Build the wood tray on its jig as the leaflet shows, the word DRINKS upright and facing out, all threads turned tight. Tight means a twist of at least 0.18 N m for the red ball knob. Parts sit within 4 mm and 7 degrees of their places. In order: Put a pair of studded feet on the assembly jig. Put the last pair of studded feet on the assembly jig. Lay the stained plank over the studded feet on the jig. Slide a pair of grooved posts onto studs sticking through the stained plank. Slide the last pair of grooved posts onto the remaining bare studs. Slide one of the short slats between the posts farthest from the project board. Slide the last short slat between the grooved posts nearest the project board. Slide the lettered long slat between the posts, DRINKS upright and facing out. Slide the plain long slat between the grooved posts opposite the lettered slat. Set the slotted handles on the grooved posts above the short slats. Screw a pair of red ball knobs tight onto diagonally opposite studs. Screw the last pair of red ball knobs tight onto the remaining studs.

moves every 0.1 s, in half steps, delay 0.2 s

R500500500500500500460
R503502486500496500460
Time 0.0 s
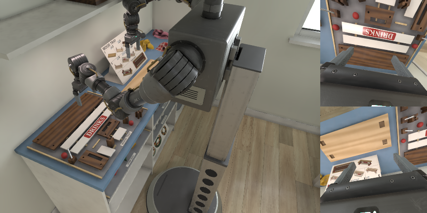C542 R461666556500600500459500409110e514574574 L407687467500600500459500409110e465654419

R505508466500488500460
R509516439500478500460
R513522415500472500460
R517526401500466500461
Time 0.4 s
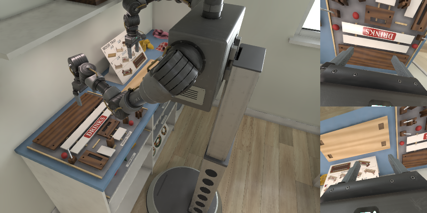C542 R462667554500600500462500407082e513574574 L407687467500600500459500409110e465654419

R515526397500464500500e460512472
R517528397500464500500e455512466
R517528397500464500500e450516457
R517528399500466500500e448518453
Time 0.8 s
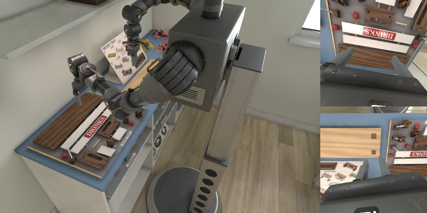C542 R465673532500600500488500401030e507577569 L407687467500600500459500409110e465654419

R517528397500466500500
R517526397500464500500
R517526397498464500500
R517526399498464500500
